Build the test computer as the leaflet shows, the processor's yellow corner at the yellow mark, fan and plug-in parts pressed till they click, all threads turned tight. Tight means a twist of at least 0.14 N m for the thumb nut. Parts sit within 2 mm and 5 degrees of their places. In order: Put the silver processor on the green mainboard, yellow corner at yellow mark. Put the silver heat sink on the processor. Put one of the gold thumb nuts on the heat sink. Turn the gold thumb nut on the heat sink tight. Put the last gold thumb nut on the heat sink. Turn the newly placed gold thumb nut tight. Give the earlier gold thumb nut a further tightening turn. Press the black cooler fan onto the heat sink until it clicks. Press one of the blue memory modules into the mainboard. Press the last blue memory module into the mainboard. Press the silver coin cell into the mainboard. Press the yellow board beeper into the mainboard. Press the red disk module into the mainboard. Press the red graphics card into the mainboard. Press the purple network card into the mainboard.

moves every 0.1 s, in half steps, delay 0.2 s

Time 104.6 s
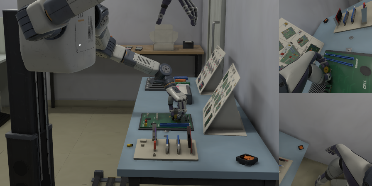C513 R531522614500600500596500472096t515488623i521606624m504606625r487607622l472604602e490488540 L544644758500600500431500572026t516474624i523433626m506433625r490459560l478460555e458561765

Lr500501503
hold
Ll501500501
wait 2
L500500500500476500500l500501501
L500500500500444500500
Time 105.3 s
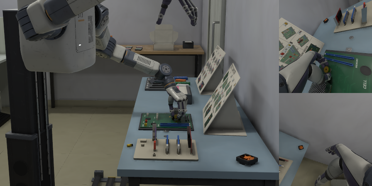C513 R531522614500600500596500472096t515488623i521606624m504606625r487607622l472604602e490488540 L544644758500600500431500572024t515473624i523434625m506434625r490460566l479460559e458561765

L498500500500428500500
L498498500500432500500
L500498498500440500500e488466516
L502500498500444500500e480496501
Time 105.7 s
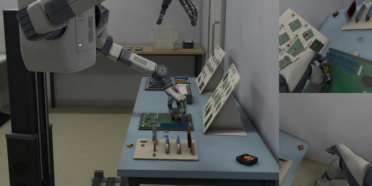C513 R532522614500600500596500472096t515488623i521606624m504606625r487607622l472604602e490488540 L544644758500600500413500549024t515473624i523434625m506434625r490460566l479461560e453558766

L501502496500444498500
L500500500500442498500
L500498502500452498500
L500498502500472500500
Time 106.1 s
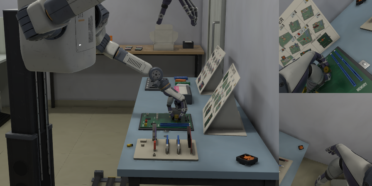C513 R532522614500600500596500472096t515488623i521606624m504606625r487607622l472604602e490488540 L544644758500600500401500513024t515473624i523434625m506434625r490460566l479461560e449557767

hold
hold
Lt500496500i500504500m500505500
hold
